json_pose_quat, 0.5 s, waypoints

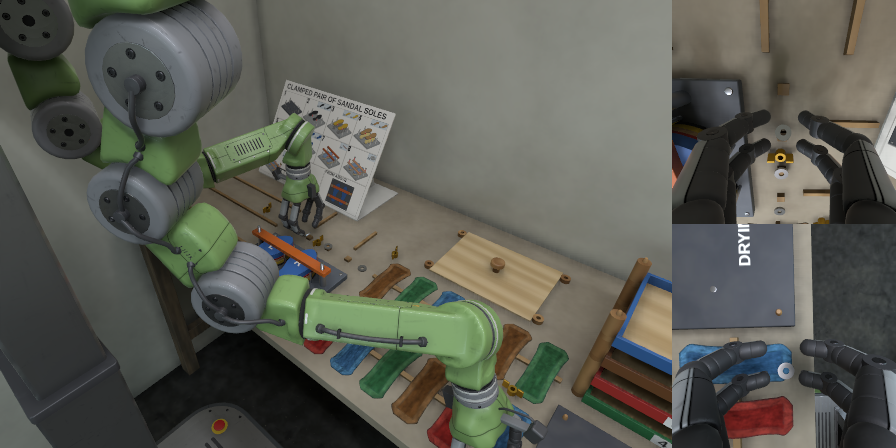R 245 -572 28, 0 -34 -94, -100 -1 0, 31, tips 18 -23 131, 18 23 131, -18 23 131, -18 -23 131. L 486 72 35, 1 -1 -100, 100 1 1, 29, tips 19 23 147, 18 -22 147, -18 -23 146, -18 23 147. Base. Camera -137 -621 709, 59 55 -59, 67 -74 -1
{"right": {"position": [0.245, -0.572, 0.028], "rotation": [0.124, 0.698, -0.694, 0.122], "gripper": 0.031, "thumb": [0.018, -0.023, 0.131], "index": [0.018, 0.023, 0.131], "middle": [-0.018, 0.023, 0.131], "ring": [-0.018, -0.023, 0.131]}, "left": {"position": [0.486, 0.072, 0.035], "rotation": [0.008, 0.704, 0.710, 0.000], "gripper": 0.029, "thumb": [0.019, 0.023, 0.147], "index": [0.018, -0.022, 0.147], "middle": [-0.018, -0.023, 0.146], "ring": [-0.018, 0.023, 0.147]}, "base": [0.000, 0.000, 0.000]}

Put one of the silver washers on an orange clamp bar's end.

{"right": {"position": [0.243, -0.571, 0.017], "gripper": 0.029, "middle": [-0.018, 0.023, 0.130]}, "left": {"position": [0.486, 0.073, 0.026], "thumb": [0.019, 0.022, 0.147]}}
